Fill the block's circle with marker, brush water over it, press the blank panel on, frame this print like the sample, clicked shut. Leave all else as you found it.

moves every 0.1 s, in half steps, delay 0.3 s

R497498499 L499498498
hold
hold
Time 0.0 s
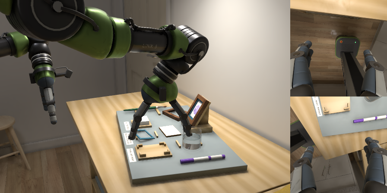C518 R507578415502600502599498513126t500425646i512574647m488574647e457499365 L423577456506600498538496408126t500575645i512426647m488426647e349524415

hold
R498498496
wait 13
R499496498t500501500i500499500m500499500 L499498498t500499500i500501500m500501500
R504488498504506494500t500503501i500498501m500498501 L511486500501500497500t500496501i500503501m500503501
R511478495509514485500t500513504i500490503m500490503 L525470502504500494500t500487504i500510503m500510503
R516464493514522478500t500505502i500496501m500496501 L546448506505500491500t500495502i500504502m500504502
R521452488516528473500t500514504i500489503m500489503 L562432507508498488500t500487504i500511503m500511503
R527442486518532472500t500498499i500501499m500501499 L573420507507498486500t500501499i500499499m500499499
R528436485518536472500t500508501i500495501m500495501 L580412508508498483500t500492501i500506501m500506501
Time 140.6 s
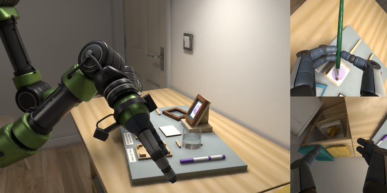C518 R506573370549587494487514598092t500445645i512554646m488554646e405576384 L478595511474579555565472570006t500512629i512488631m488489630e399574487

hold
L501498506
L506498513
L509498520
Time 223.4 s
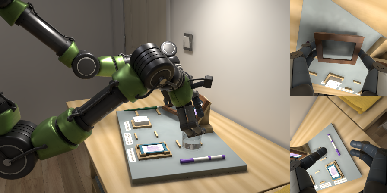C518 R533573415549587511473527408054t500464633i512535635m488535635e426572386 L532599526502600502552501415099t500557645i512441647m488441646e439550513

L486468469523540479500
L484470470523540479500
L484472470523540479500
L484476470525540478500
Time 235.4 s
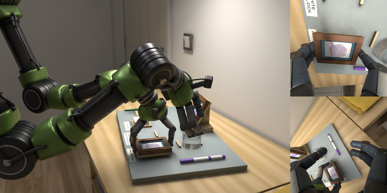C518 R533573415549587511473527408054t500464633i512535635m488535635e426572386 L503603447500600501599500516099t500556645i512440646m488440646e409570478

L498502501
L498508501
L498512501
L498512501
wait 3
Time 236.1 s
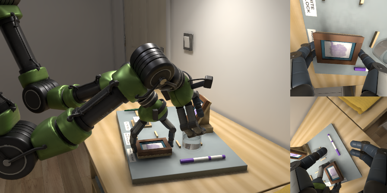C518 R533573415549587511473527408054t500464633i512535635m488535635e426572386 L503604447500600501599500516099t500556645i512440646m488440646e409570478

hold
Lt500476500i500520502m500521502
Lt500499500i500500501m500500501
Lt500502500i500499500m500499500
Lt500503500i500498500m500498500
Lt500503500i500497500m500497500
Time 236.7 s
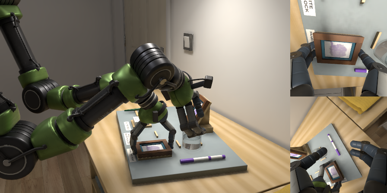C518 R533573415549587511473527408054t500464633i512535635m488535635e426572386 L503605447500600501599500516100t500556645i512439646m488439646e409570478

Lt500509500i500493500m500494500
Li500495500m500496500
Lt500505500i500500501m500500501
Li500503500
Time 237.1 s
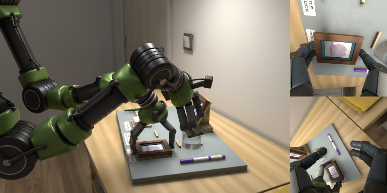C518 R533573415549587511473527408054t500464633i512535635m488535635e426572386 L503605447500600501599500516107t500560645i512435646m488436646e409570478

hold
Li500502500
Lm500501500
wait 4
L498496501
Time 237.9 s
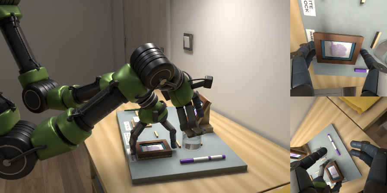C518 R533573415549587511473527408054t500464633i512535635m488535635e426572386 L503605447500600501599500516115t500567645i512435647m488435647e409570478

L498494501
L498480501
L496460502
L489440500498500496500
L475426498494500487500
L458428495489500476500
L440438494484500465500
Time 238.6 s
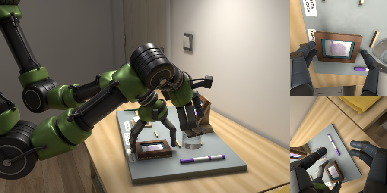C518 R533573415549587511473527408054t500464633i512535635m488535635e426572386 L503603447500600501599500516115t500567645i512435647m488435647e409570478

L431448494482500460500
L427454493480500456500
L433460493482500460500
L445466494484500465500
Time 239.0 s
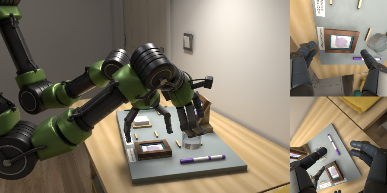C518 R533573415549587511473527408054t500464633i512535635m488535635e426572386 L499591446511599496598490517115t500567645i512435647m488435647e403572480

L461476496489500476500
L477486497t500500501
L490494498498500495500
L496498500
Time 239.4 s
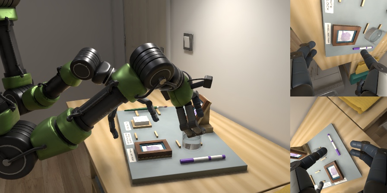C518 R533573415549587511473527408054t500464633i512535635m488535635e426572386 L488584445533593486593470519115t500567645i512435647m488435647e386576487

hold
hold
hold
hold
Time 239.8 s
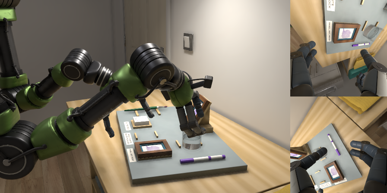C518 R533573415549587511473527408054t500464633i512535635m488535635e426572386 L486583444539591484591465519115t500567646i512435647m488435647e381577489

hold
hold
hold
hold
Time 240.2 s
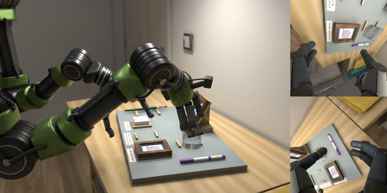C518 R533573415549587511473527408054t500464633i512535635m488535635e426572386 L486583444539591484591465519115t500567646i512435647m488435647e381577489

L497500499
hold
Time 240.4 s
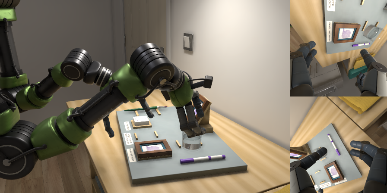C518 R533573415549587511473527408054t500464633i512535635m488535635e426572386 L486583444539591484591465519115t500567646i512435647m488435647e381577489

hold
hold
L498500501
done
